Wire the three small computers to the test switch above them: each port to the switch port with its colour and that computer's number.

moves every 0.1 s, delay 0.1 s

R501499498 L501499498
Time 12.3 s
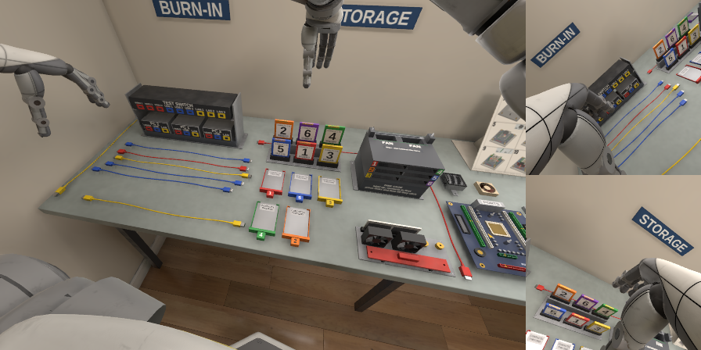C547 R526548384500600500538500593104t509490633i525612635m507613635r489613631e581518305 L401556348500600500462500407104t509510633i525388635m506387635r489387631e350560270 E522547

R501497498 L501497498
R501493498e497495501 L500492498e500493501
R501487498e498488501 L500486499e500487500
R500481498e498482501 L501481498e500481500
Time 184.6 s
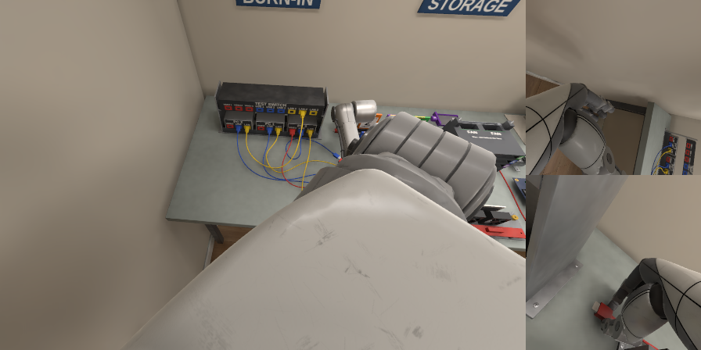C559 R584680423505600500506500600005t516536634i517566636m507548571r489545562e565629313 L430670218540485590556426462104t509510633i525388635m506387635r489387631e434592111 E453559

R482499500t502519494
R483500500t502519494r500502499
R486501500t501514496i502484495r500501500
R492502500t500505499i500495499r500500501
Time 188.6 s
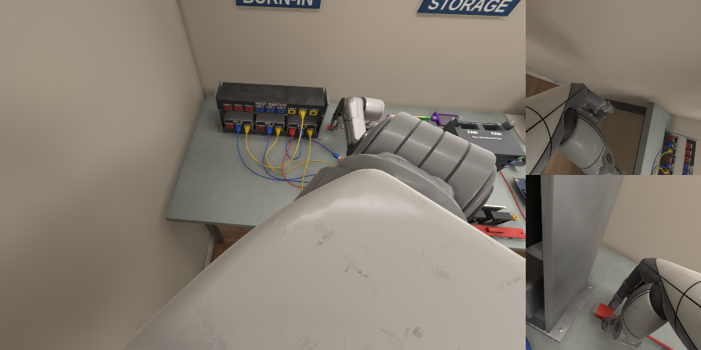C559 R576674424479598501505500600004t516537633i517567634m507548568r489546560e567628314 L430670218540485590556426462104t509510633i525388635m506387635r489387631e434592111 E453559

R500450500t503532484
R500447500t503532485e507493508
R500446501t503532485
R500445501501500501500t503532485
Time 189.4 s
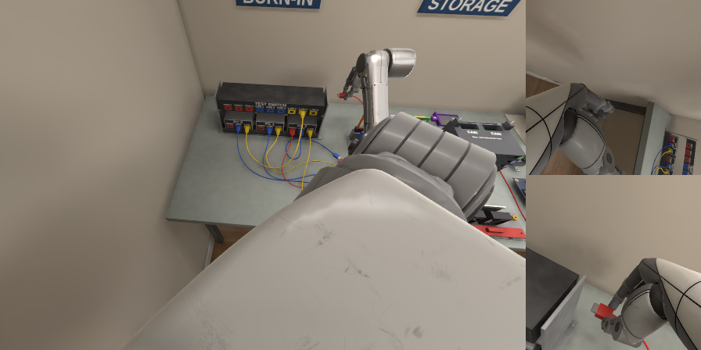C559 R577630424478597505508496600004t517537633i517567634m507549568r488546560e575621320 L430670218540485590556426462104t509510633i525388635m506387635r489387631e434592111 E453559

R506446498512508505500t503532485
R506446498512509505500t503532485e494499508
R505447498512509504500t503532485e492498510
R504448498513509503500t503532485
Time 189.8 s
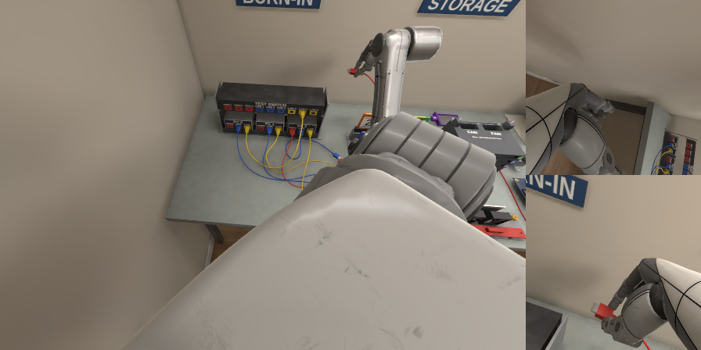C559 R579606425473593526521480596004t517537633i517567634m507549568r488546560e574620323 L430670218540485590556426462104t509510633i525388635m506387635r489387631e434592111 E453559

R504448498513510503500t503532485
R504448498513510503500t503532485
R503447498513510503500t503532485
R502447498513510502500t503532485
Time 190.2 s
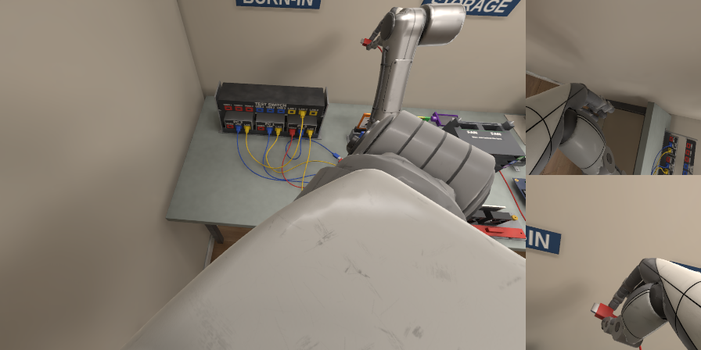C559 R581583425474584547536463586004t517537633i517567634m507549568r488546560e571619328 L430671218540485590556426462104t509510633i525388635m506387635r489387631e434593111 E453559

R501447498512510502500t503532485
R500448497512511502500t503532485
R499447497513512501500t503532485
R498448497513512500500t502532485
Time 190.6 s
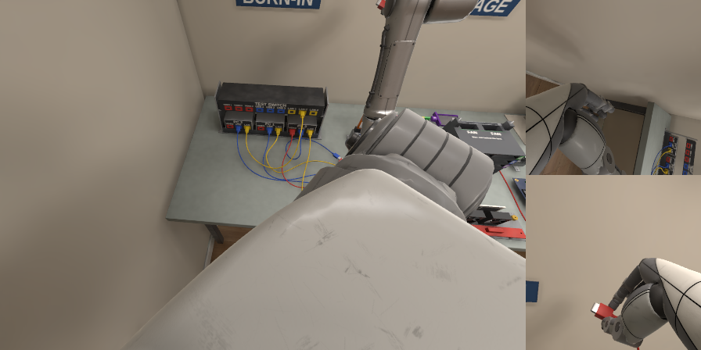C559 R582559425481573566550450570004t517537633i517567634m507549568r488546560e568614337 L430671218540485590556426462104t509510633i525388635m506387635r489387631e434593111 E453559

R498447497512511500500t502532485
R498447498512511500500t502532485
R498448498512512500500t502532485
R495449497512512500500t502532485
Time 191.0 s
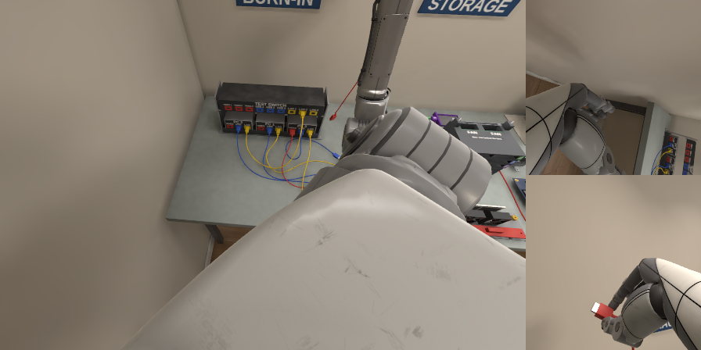C559 R582535425493559580561439550004t517537633i517567634m507549568r488546560e563605348 L430671218540485590556426462104t509510633i525388635m506387635r489387631e434593111 E453559

R492451497511511499500t502532485e492476522
R488456498509509499500t502532485e495477519
R485462497507507499500t502532485
R483468496505504498500t502532485
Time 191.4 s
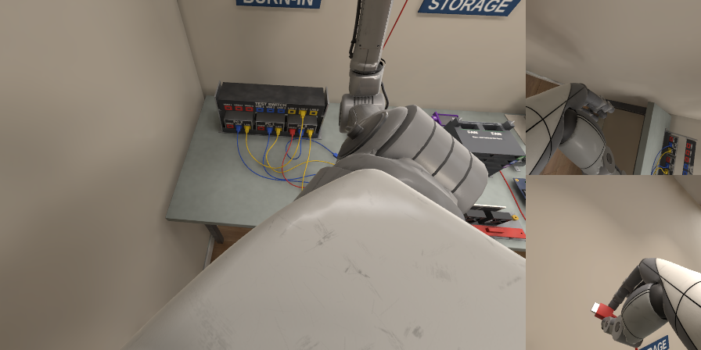C559 R579513425508546589567432529004t517537633i517567634m507549568r488546560e560594358 L430670218540485590556426462104t509510633i525388635m506387635r489387631e434592111 E453559

R481475496504502498500t502532485
R483481497t502532485
R486486497t502532485
R490490497501500500500t502532485
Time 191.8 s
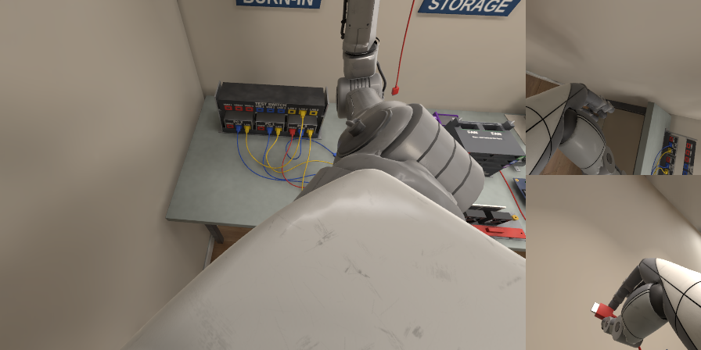C559 R572502424513540591567429522004t517537633i517567634m507549568r488546560e557586364 L430670218540485590556426462104t509510633i525388635m506387635r489387631e434592111 E453559

Rt502532485
Rt502532485
Rt502532485
Rt502532485
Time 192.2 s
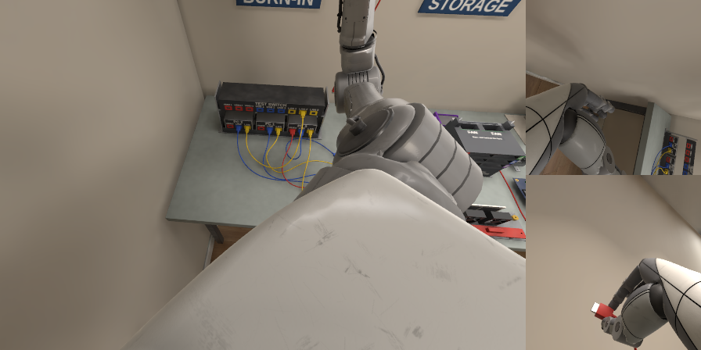C559 R569500424513540591567429521004t517537633i517567634m507549568r488546560e555584365 L430670218540485590556426462104t509510633i525388635m506387635r489387631e434592111 E453559

Rt502532485
Rt502532485
R501498497t502532485
Rt501532485i506467483
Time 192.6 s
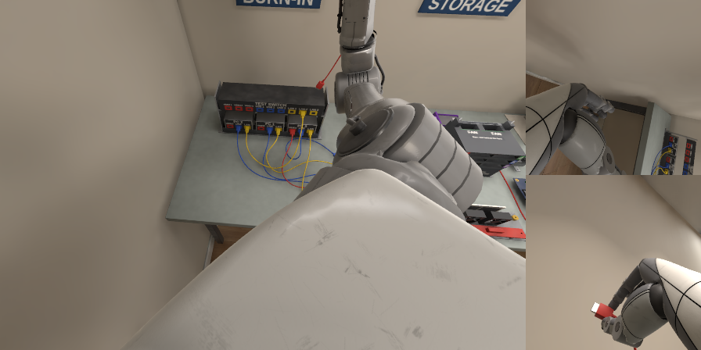C559 R569500424513540591567429521004t517537633i517567634m507549568r488546560e555584365 L430670218540485590556426462104t509510633i525388635m506387635r489387631e434592111 E453559

Rt501532485
Rt502532485
Rt501532485
Rt502532485
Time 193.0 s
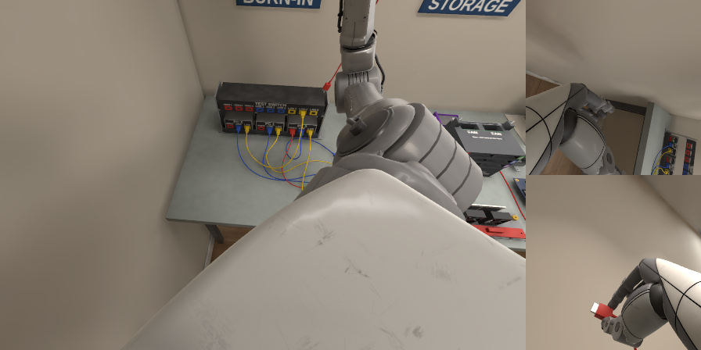C559 R569499423513540591567429521004t517537633i518567634m507549568r488546560e555584365 L430670218540485590556426462104t509510633i525388635m506387635r489387631e434592111 E453559

Rt502532485
Rt502532485
Rt502532485
Rt502532485
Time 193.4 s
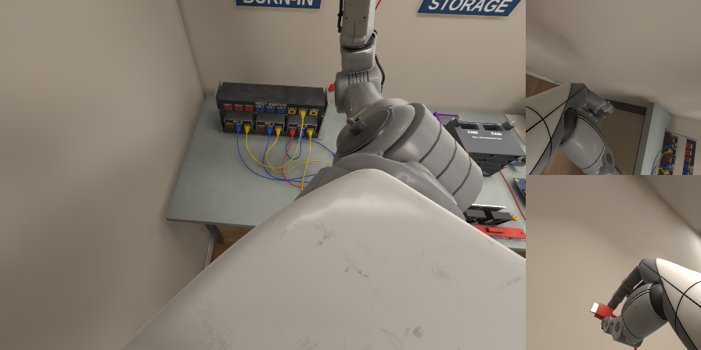C559 R569499423513540591567429521004t517537633i518567634m507549568r488546560e555584365 L430670218540485590556426462104t509510633i525388635m506387635r489387631e434592111 E453559

Rt502532485
Rt502532485
Rt502532485
Rt502532485
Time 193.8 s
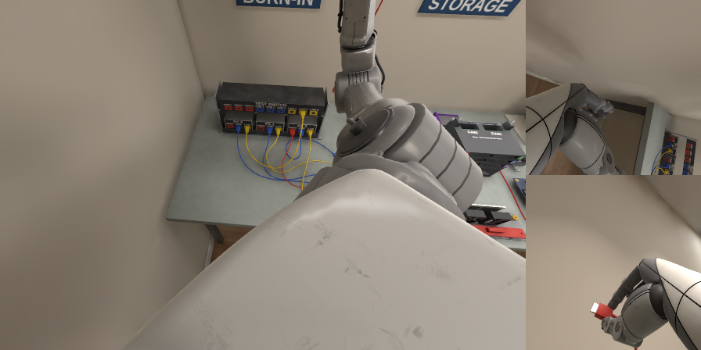C559 R569499423513540591567429521004t517537633i518567634m507549568r488546560e555584365 L430670218540485590556426462104t509510633i525388635m506387635r489387631e434592111 E453559

Rt502532485
R496499498500499499500t502532485
R488499497499497499500t502532485
R480498497499494498500t502532485e499498501
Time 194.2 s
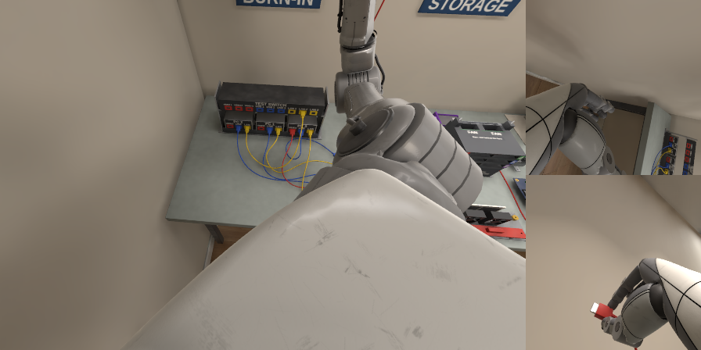C559 R568500423513540591567429522004t517537633i518567634m507549568r488546560e555584365 L430670218540485590556426462104t509510633i525388635m506387635r489387631e434592111 E453559

R473497497499490498500t502532485
R468496496498486497500t502532485
R463496496498483496500t502532485
R459496496498482496500t502532485
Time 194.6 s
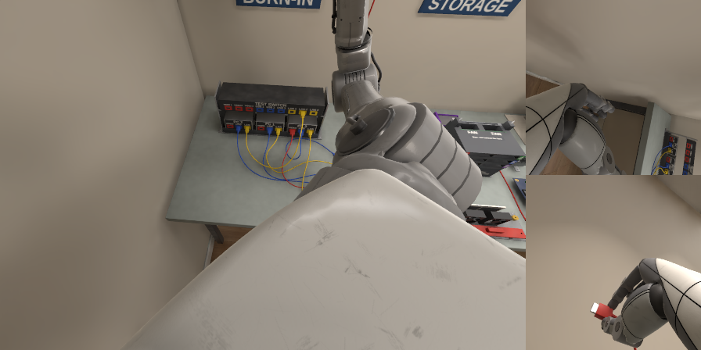C559 R556499423501542591560427533004t517537633i518567634m507549568r488546560e553583366 L430670218540485590556426462104t509510633i525388635m506387635r489387631e434592111 E453559

R458496497499482496500t502532485
R458496497499481495500t502532485e493496503
R458496497499481495500t502532485e494496503
R458496497500481495500t502532485e491496503
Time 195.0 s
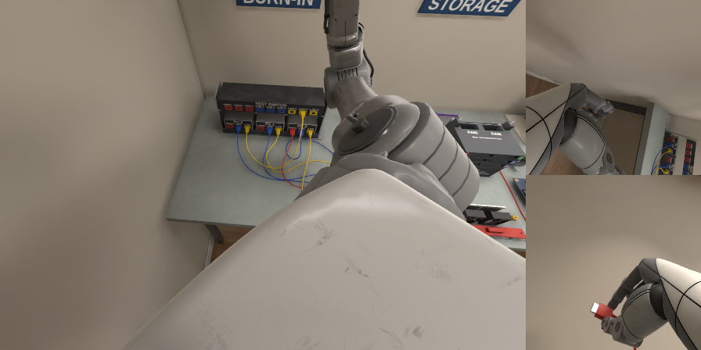C559 R537498422480544587544424549004t517537633i518567634m507549568r488546560e549581368 L430671218540485590556426462104t509510633i525388635m506387635r489387631e434592111 E453559

R457497497500481495500t502532485e489498503
R457497495500481496500t502532485e489498503
R456498494501481496500t502532485
R455499492501482496500t502532485
